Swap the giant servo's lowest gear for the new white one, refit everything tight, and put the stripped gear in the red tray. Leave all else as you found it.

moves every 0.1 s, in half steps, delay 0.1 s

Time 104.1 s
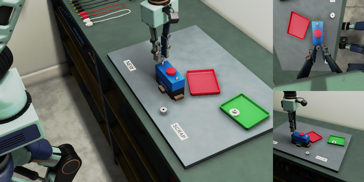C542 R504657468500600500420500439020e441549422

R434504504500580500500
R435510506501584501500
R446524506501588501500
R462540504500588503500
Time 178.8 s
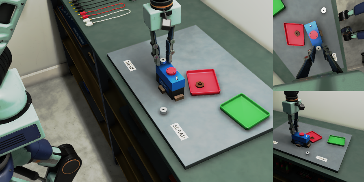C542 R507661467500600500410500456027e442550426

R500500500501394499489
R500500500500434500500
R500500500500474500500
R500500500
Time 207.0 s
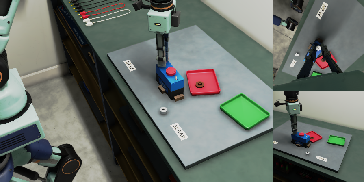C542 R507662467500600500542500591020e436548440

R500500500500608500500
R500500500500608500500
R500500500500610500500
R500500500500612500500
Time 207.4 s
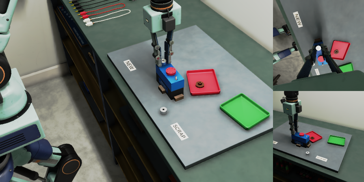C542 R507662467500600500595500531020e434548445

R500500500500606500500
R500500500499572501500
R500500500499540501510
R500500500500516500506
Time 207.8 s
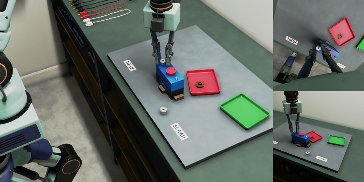C542 R507662467500600500592500461020e433549450

hold
hold
hold
hold
R500500500500454500500
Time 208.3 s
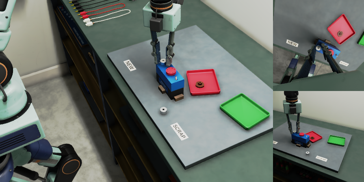C542 R507662467500600500589500455026e433549450

R500500500500408500500
R501500499500392500500
R500500500500392500500
R500500500500390500500
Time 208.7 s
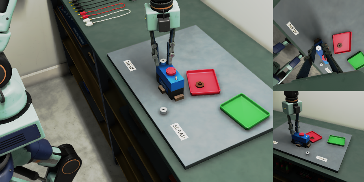C542 R507662467500600500598500517026e434548447

R500500500500392500500
R500500500500392500500
R500500500500388500500
R501500499500392500500e511500472
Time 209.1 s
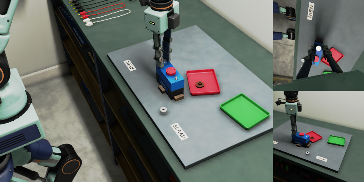C542 R507662467500600500554500584026e436548443

R501500499500392500500
R500500500500390500500
R499500501500390500500
R500500500500390500500
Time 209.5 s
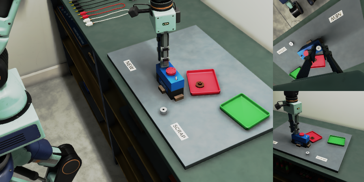C542 R507662468500600500474500597026e438548437

R501500499500392500500
R500500500500388500500
R500500500500390500500
R500500500500390500500
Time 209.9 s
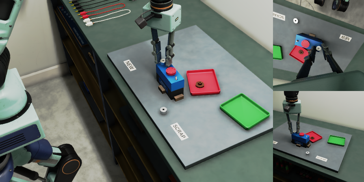C542 R507662468500600500411500546026e439548433

R500500500500400500486
R500500500500436500500
hold
hold
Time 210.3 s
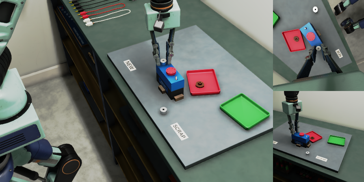C542 R507662467500600500401500489020e441549429

hold
hold
R500500500500506500490
R500500500500540500500
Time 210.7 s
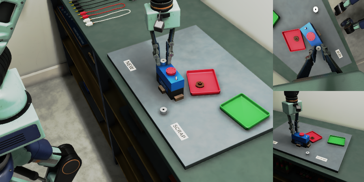C542 R507662467500600500401500490020e441549429

R500500500500578500500
R500500500500596500500
R500500500500598500500
R500500500500598500500
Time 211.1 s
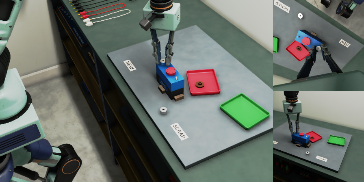C542 R507662467500600500411500545019e440548432

R500500500500600500500
R500500500501598501500
R500500500501590501500
R500502500500558500500
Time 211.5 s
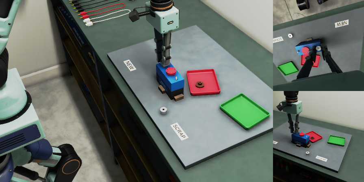C542 R507662467500600500465500594019e438548436

R500502500500520500500
hold
hold
R500500500500530500500
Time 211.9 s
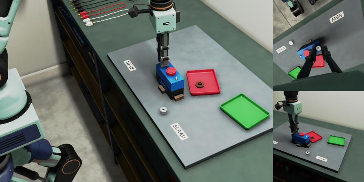C542 R507662468500600500481500598019e437548438

R500500500501564501500
R500500500501576501500
R500502500500570500500
R500502500500544500500
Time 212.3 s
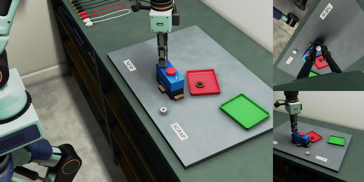C542 R507662468500600500525500597019e437548440

hold
hold
R501500499500524500500
R501500499500542500500
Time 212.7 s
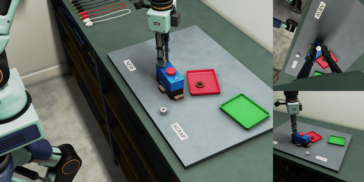C542 R507662468500600500539500592019e436548441

R500500500500532500500
hold
hold
R500500497500502500511
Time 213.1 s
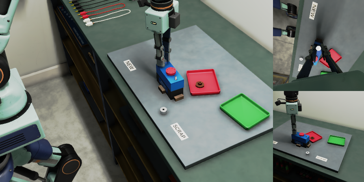C542 R507662468500600500555500583019e436548442

hold
R500500500
hold
R499498501
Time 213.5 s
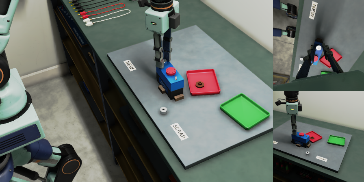C542 R507662467500600500556500583031e436548442

R500484500500502500500
R500472494500504500500
R499478476500508500500
R497490452501514499500
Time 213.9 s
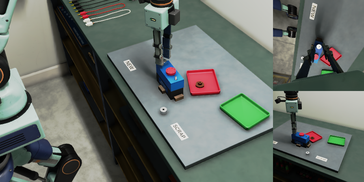C542 R507658466500600500558500582031e434547442

R497498426500522500500
R497498409500526500500
R496500402500528500500
R494502404500528500500
